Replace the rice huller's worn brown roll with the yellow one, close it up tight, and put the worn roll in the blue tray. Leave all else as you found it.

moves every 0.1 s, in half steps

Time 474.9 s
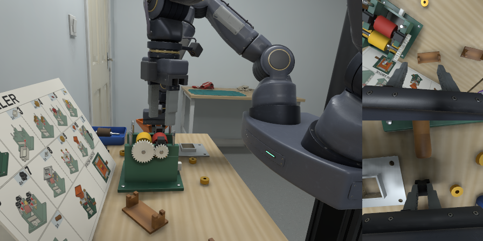C516 R483581453500600500401500486017e512453474 L492534371499600500561501421060e541445322

L547470402500464498500
L547470402500464498500
L549470402500464498500
L549470402500464500500
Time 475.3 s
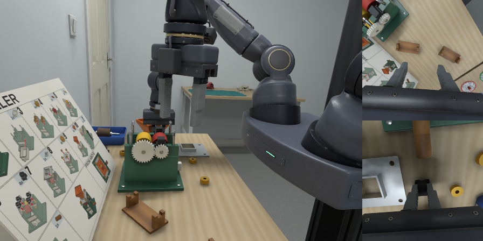C516 R483581453500600500401500486017e512453474 L500528353500600500578500438060e560436314

L547470402500464500500
L545470404500464498500
L545470404498464498500
L547468402498464500500
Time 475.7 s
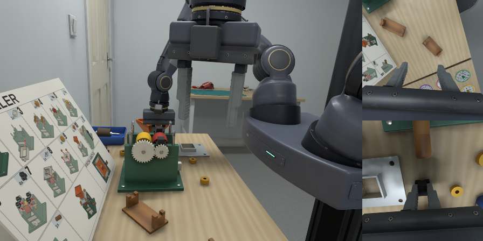C516 R483581453500600500401500486017e512453474 L511521329500600500593500464060e579430315

L547470404500464500500
L543472410500466500500
L533478429498474500500
L524484451498482498500
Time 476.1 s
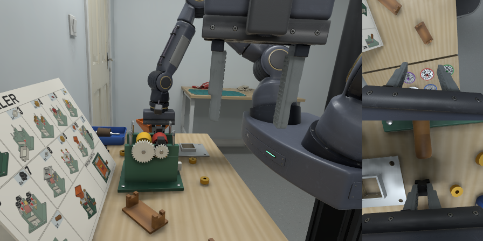C516 R483581453500600500401500486017e512453474 L519516312500600500599500486060e590426320

L513492478500492498500
L506496492
hold
hold
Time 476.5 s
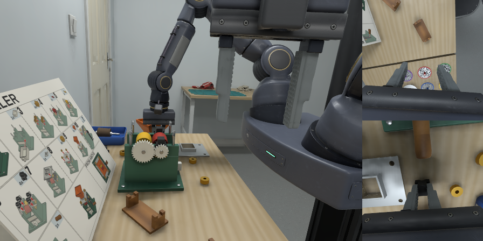C516 R483581453500600500401500486017e512453474 L520516310500600500599500488060e591426320

R502484500
R502464498
R500440488
R497422478
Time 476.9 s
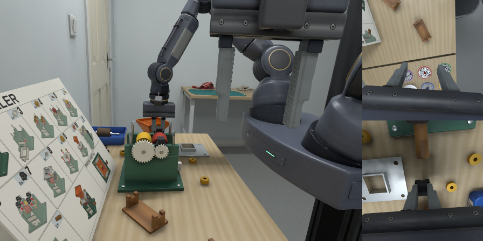C516 R482574452500600500401500486017e516448475 L520516310500600500599500488060e591426320

R495410468
R495408460
R492410450
R490416442
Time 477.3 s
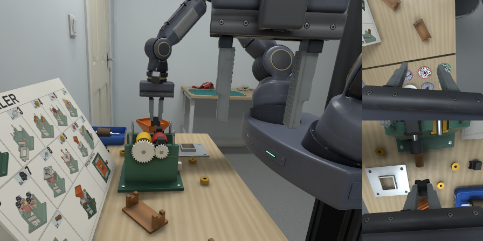C516 R481552442500600500401500486017e526439474 L520516310500600500599500488060e591426320

R488428432
R487440422
R487456418
R487468422
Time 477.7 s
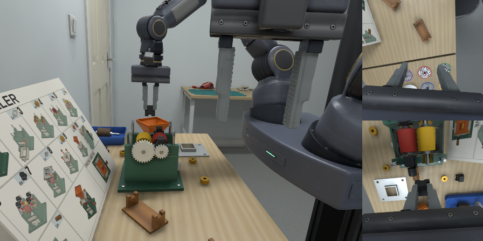C516 R477541426501600500401501486017e527437468 L520516310500600500599500488060e591426320

R490482438
R492498454
R495522466
R497542476
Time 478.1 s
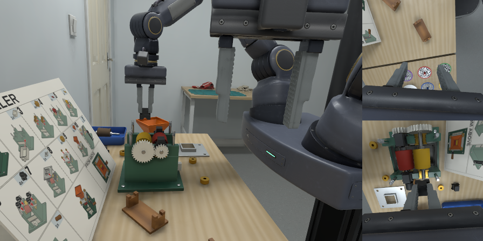C516 R476543416501600500401501486017e523439461 L520516310500600500599500488060e591426320

R498546488
R500538498
R502522502
hold
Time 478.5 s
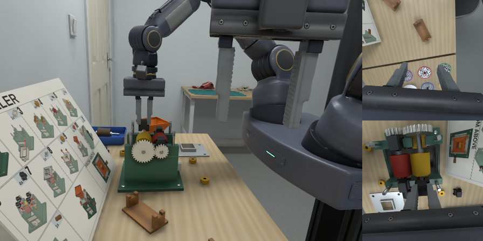C516 R475549415500600500401500486017e519442459 L520516310500600500599500488060e591426320

hold
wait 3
R502498504
hold
R502500502
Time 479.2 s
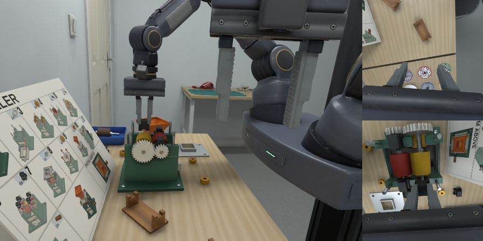C516 R475549415500600500401500486017e519442459 L520516310500600500599500488060e591426320

hold
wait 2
R502502502
R502506502500500502500
R500510502
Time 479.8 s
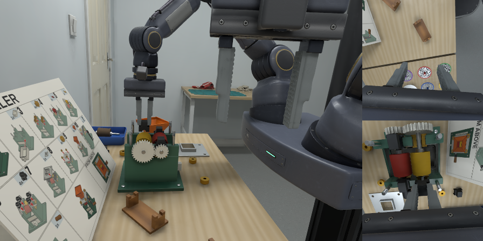C516 R475550415500600500401500486017e518443459 L520516310500600500599500488060e591426320

R500510500
R500508500
R502508502
R502510502
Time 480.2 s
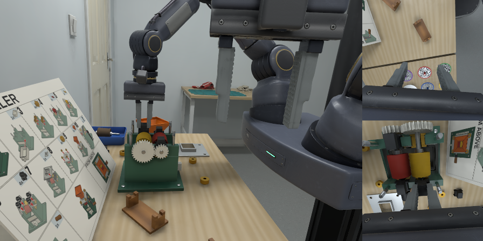C516 R475552415500600500401500486017e517443458 L520516310500600500599500488060e591426320

R502510502
R502508500
R502508500
hold
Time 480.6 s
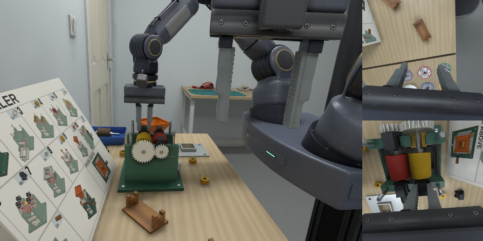C516 R475555415500600500401500486017e516444458 L520516310500600500599500488060e591426320

hold
R502500502500500500511
hold
hold
hold
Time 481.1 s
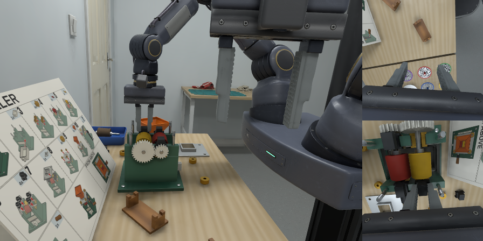C516 R475555415500600500401500486026e516444458 L520516310500600500599500488060e591426320

hold
hold
R500496500
R500482500
R500468502
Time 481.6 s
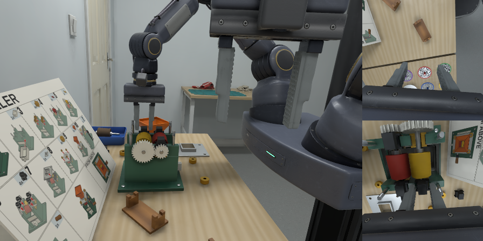C516 R475553415500600500401500486028e517444458 L520516310500600500599500488060e591426320

R498452504
R490448508
R467462519
R443484532
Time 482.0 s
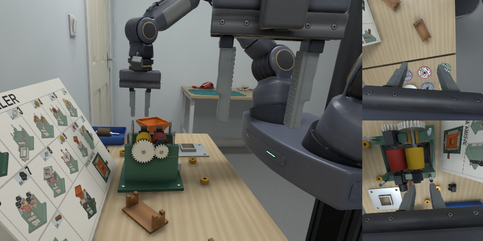C516 R470544418500600500401500486028e520441461 L520516310500600500599500488060e591426320

R423496543
R414500549
R414502549
R420506547
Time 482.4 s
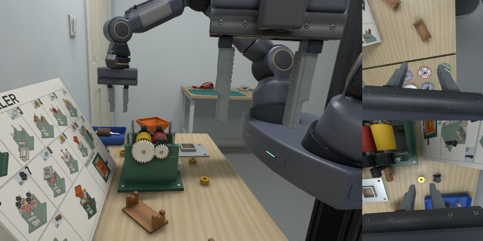C516 R452544428500600500401500485028e513449463 L520516310500600500599500488060e591426320

R439516536
R461530523
R475544515
R478558513
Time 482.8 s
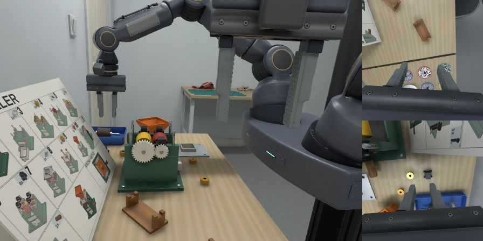C516 R443552433500600500401500485028e507457463 L520516310500600500599500488060e591426320

R478574513
R480582513
R486568508
R492544506
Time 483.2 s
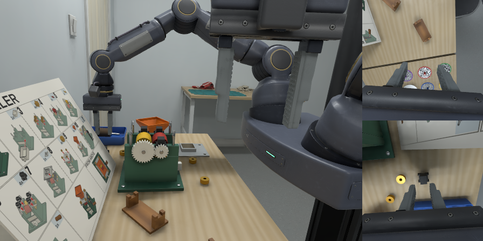C516 R439567435500600500401500486028e501468462 L520516310500600500599500488060e591426320

R496520504
hold
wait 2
R502498500
R502500500
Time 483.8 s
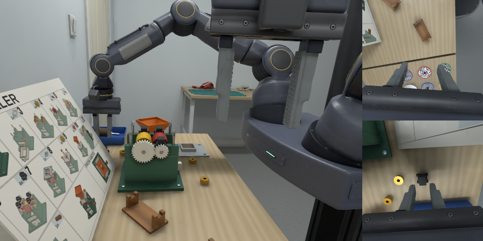C516 R439569435500600500401500486028e500469462 L520516310500600500599500488060e591426320

R502512500
R502526502
R502538502
R504544502
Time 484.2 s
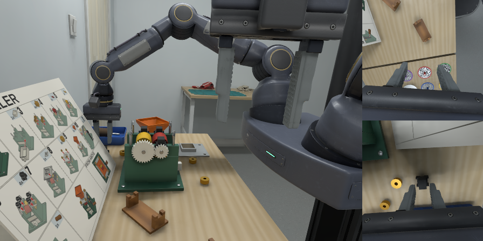C516 R439576435500600500401500485028e499472462 L520516310500600500599500488060e591426320

R502540502
R502530502
R502514500
R502504500
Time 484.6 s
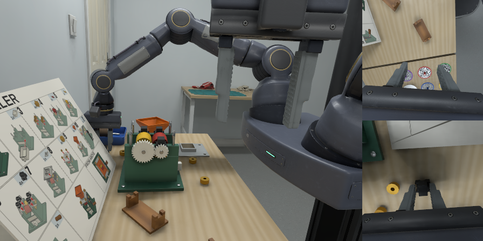C516 R439581435500600500401500486028e497477461 L520516310500600500599500488060e591426320

hold
R502498500500500500472
hold
hold
hold
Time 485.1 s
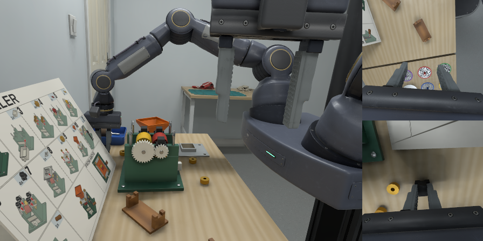C516 R439581435500600500401500486017e497477461 L520516310500600500599500488060e591426320

hold
hold
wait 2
R502482502
R502462502
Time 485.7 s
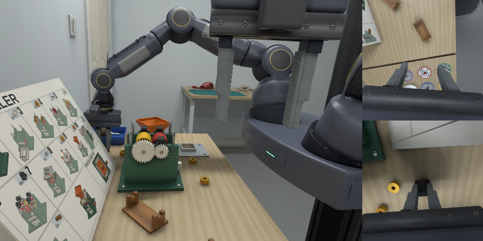C516 R439580435500600500401500486017e498476461 L520516310500600500599500488060e591426320

R504436498
R508416494
R512404490
R514400488
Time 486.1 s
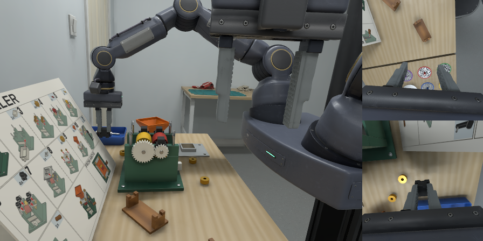C516 R440561433500600500401500486017e502465462 L520516310500600500599500488060e591426320

R521398479
R533410467
R548430452
R560450440
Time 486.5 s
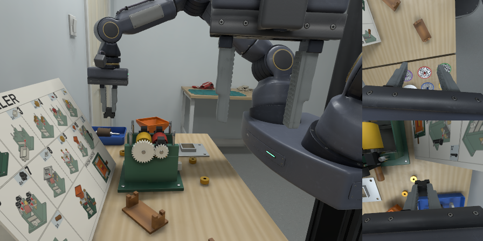C516 R448544425500600500401500486017e509453461 L520516310500600500599500488060e591426320

R568466430
R571476425
R571488427
R573494425
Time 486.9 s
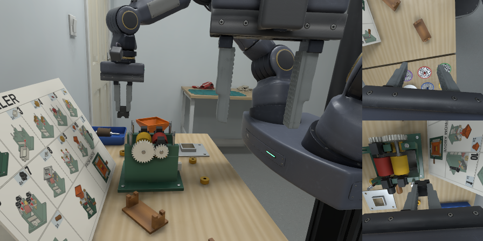C516 R463540409500600500401500486017e515445455 L520516310500600500599500488060e591426320

R573496425
R571504427
R560524440
R546544454
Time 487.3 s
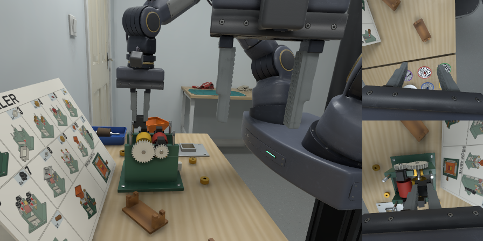C516 R477543395500600501401500486017e518442448 L520516310500600500599500488060e591426320

R525546477
R510538494
R502520500
hold
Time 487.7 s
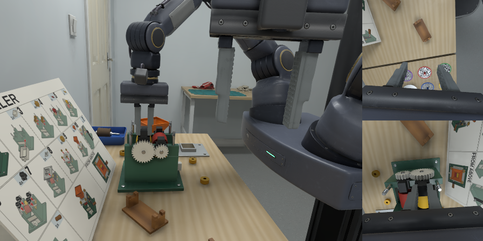C516 R478550393500600500401500486017e516445444 L520516310500600500599500488060e591426320

R500498502
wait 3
R502500502
R502504502
R502508502
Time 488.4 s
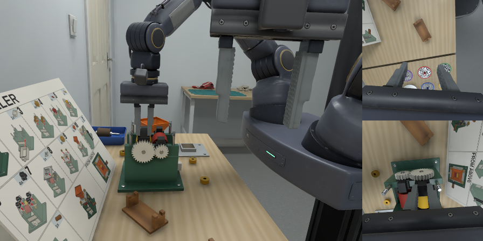C516 R478550393500600500401500486017e516445444 L520516310500600500599500488060e591426320

R502510502
R502510502
R502508502
R500508500
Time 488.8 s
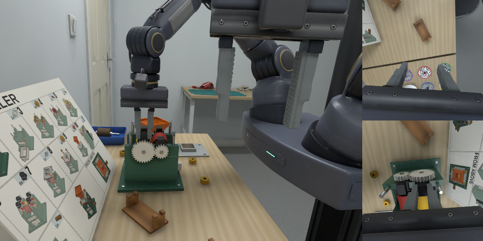C516 R479552393500600500401500486017e515446443 L520516310500600500599500488060e591426320

R500508500
R502510502
R502510502
R502506502
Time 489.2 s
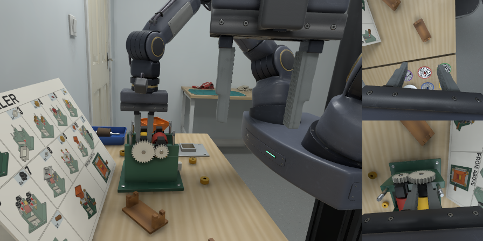C516 R479555393500600500401500486017e514447443 L520516310500600500599500488060e591426320

hold
hold
R502500502498500500511
hold
hold
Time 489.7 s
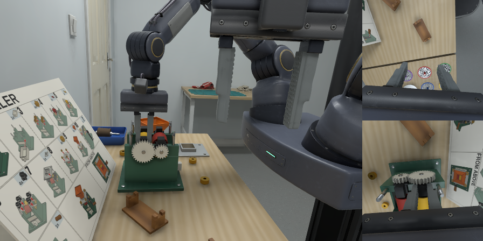C516 R478555393500600500401500486017e514447443 L520516310500600500599500488060e591426320

hold
hold
hold
R502490500
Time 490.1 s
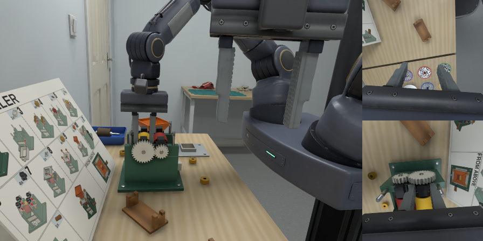C516 R479555393500600500401500486028e514447443 L520516310500600500599500488060e591426320

R502476500
R502460504
R504448508
R511452524500500500540
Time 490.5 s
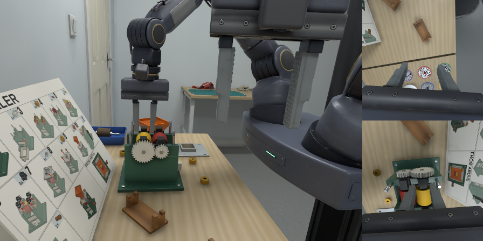C516 R479546394500600499401500486028e517444445 L520516310500600500599500488060e591426320

R526470547500500500540
R537490571500500500540
R543496585500500500540
R547498592
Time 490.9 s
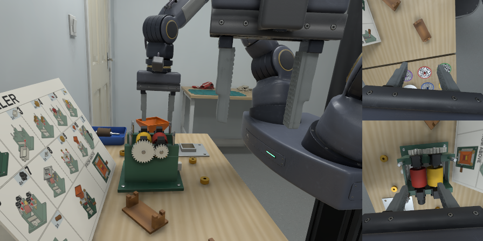C516 R487544409500600499401500486066e524437455 L520516310500600500599500488060e591426320

R549500596
R547506592
R545516588
R539522573
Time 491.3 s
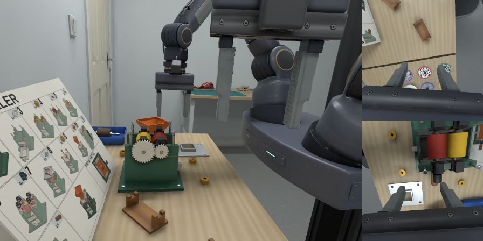C516 R496546428500600499401500486070e533432467 L520516310500600500599500488060e591426320

R528522551
R521526541
R524536545
R530548557
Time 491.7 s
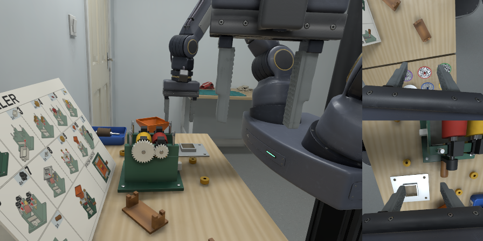C516 R501553438500600499401500486070e535432471 L520516310500600500599500488060e591426320

R534558565
R536566567
R534566565
R528556555
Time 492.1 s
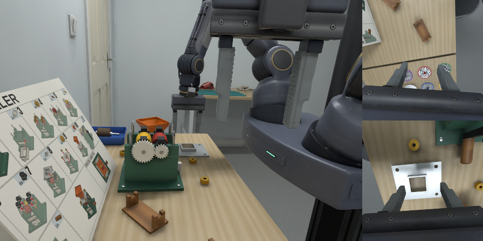C516 R508567451500600499401500486070e530436474 L520516310500600500599500488060e591426320

R521540539
R515522521
R506506510
hold
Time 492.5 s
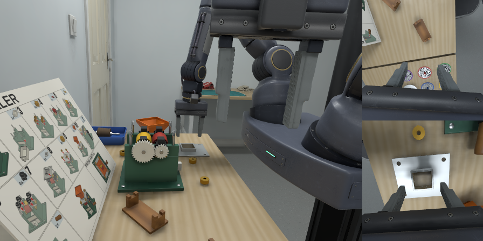C516 R511571456500600499401500486070e527438473 L520516310500600500599500488060e591426320

hold
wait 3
R500500498
hold
hold
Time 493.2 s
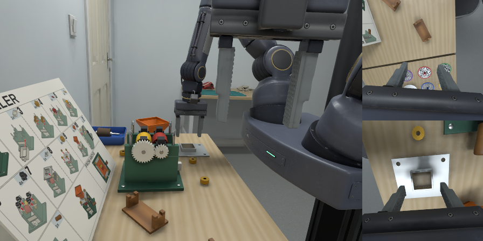C516 R510571455500600500401500486070e527438473 L520516310500600500599500488060e591426320

hold
R502512500
R502528500
R502540500
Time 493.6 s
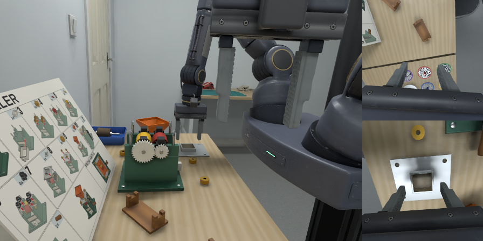C516 R510575455500600500401500486070e524440471 L520516310500600500599500488060e591426320

R502544500
R502540500
R502530502
R502516502
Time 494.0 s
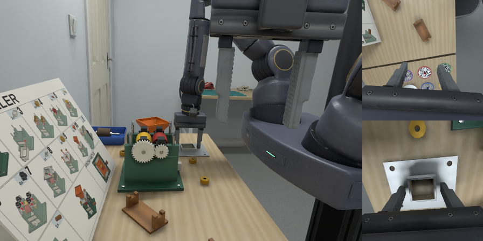C516 R510583455500600500401500486070e515446462 L520516310500600500599500488060e591426320

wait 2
R502500500500500500460
R502500500500500500460
R502500500500500500460
hold
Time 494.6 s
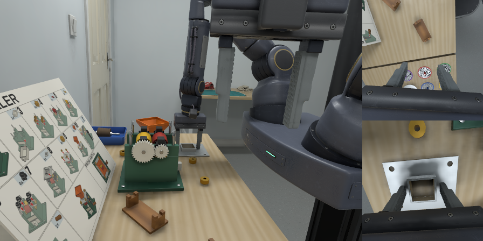C516 R510583455500600500401500486060e515447461 L520516310500600500599500488060e591426320

R502498500500500500460
R502498500500500500460
R500498502500500500490
R502498502500500500490
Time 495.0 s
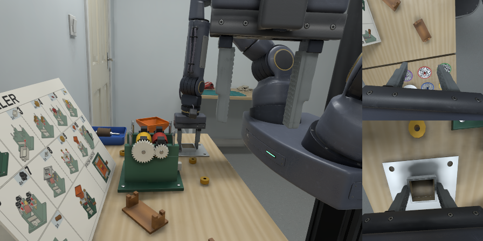C516 R510583455500600500401500486053e515447461 L520516310500600500599500488060e591426320

R502498500500500500490
hold
hold
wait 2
R502482502
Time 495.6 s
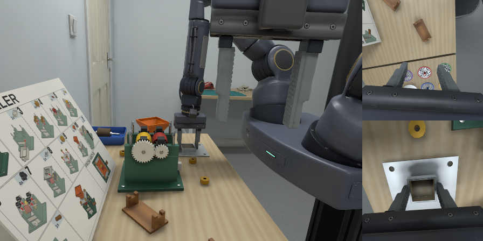C516 R510583455500600500401500486053e515447461 L520516310500600500599500488060e591426320

R500460500
R496434492
R491414482
R487402476
